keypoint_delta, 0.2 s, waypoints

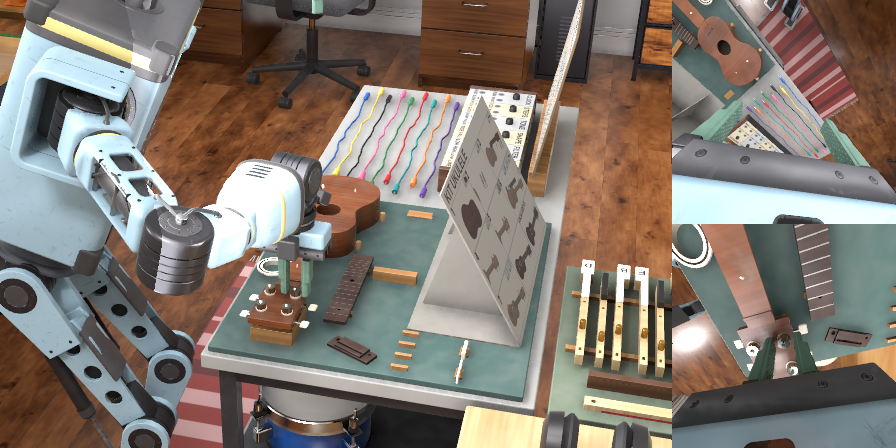R -57 994 1532, 0 100 0, 96 0 -29, 26. L -52 667 2068, 0 100 0, -39 0 92, 110. Base. Camera 1878, 1 49 87, 100 -1 0

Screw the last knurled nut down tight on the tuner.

R500501500499500477501500523 L500501500500499500500499500 B500500500
